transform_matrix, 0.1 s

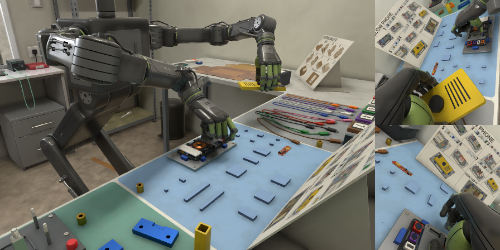R 504 -61 32, 21 -3 -98, 96 -18 21, 26, tips 15 19 106, 16 76 107, 6 43 74, -10 40 66, -21 39 60. L 524 231 146, -2 -2 -100, -53 85 0, 67, tips 15 -7 124, 20 -90 125, 4 -90 126, -13 -90 122, -27 -85 109. Base. Camera 784 -699 388, -48 78 -40, 85 52 1
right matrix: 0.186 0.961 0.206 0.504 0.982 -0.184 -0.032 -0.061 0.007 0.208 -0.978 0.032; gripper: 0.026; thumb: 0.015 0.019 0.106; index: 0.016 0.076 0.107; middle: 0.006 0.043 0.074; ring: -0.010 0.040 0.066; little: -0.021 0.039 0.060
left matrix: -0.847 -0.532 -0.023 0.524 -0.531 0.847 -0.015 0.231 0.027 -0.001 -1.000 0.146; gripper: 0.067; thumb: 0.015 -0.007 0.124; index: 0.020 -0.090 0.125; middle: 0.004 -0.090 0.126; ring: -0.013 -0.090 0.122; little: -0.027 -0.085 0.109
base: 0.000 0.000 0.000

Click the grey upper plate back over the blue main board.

right matrix: 0.188 0.961 0.204 0.504 0.982 -0.184 -0.036 -0.062 0.003 0.207 -0.978 0.015; gripper: 0.027; thumb: 0.016 0.017 0.107; index: 0.016 0.077 0.107; little: -0.021 0.039 0.059
left matrix: -0.847 -0.531 -0.025 0.524 -0.531 0.847 -0.015 0.231 0.029 0.000 -1.000 0.145; gripper: 0.052; thumb: 0.019 -0.069 0.100; index: 0.020 -0.054 0.119; middle: 0.005 -0.069 0.122; ring: -0.013 -0.080 0.122
